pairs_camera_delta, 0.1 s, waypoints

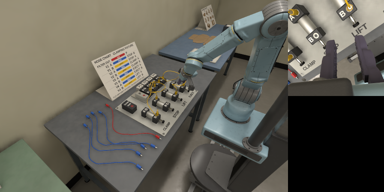R 216 -82 953, -19 47 86, 89 -29 36, 26. Base. Camera 747, -1 -76 -64

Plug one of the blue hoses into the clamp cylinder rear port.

position x=-25 y=+12 z=-36 rotation rx=-10.3 ry=+0.4 rz=-7.7 | base forward=+0 left=+1 turn_left=+0.0
